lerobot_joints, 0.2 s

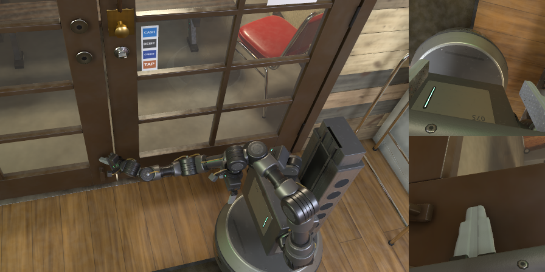R joints 45 24 -24 58 34 -48 114, 776 -573 285, 66 -65 -37, 26 -26 93, 0. L joints 167 -1 -107 90 -62 76 -170, 313 -36 718, 2 0 -100, -1 -100 0, 110. Torso joints 78. Camera 770 707 2104, -25 -57 -78, -96 26 11
{"right_j1.pos": 45.5, "right_j2.pos": 24.1, "right_j3.pos": -24.0, "right_j4.pos": 58.1, "right_j5.pos": 34.2, "right_j6.pos": -48.2, "right_j7.pos": 113.6, "right_grip.pos": 0, "left_j1.pos": 167.3, "left_j2.pos": -0.7, "left_j3.pos": -107.4, "left_j4.pos": 90.4, "left_j5.pos": -62.2, "left_j6.pos": 76.0, "left_j7.pos": -170.3, "left_grip.pos": 100, "t1.pos": 78.0}

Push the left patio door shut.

{"right_j1.pos": 45.5, "right_j2.pos": 24.5, "right_j3.pos": -22.9, "right_j4.pos": 57.3, "right_j5.pos": 32.8, "right_j6.pos": -47.3, "right_j7.pos": 114.0, "right_grip.pos": 0, "left_j1.pos": 167.3, "left_j2.pos": -0.7, "left_j3.pos": -107.4, "left_j4.pos": 90.4, "left_j5.pos": -62.2, "left_j6.pos": 76.1, "left_j7.pos": -170.3, "left_grip.pos": 100, "t1.pos": 77.9}
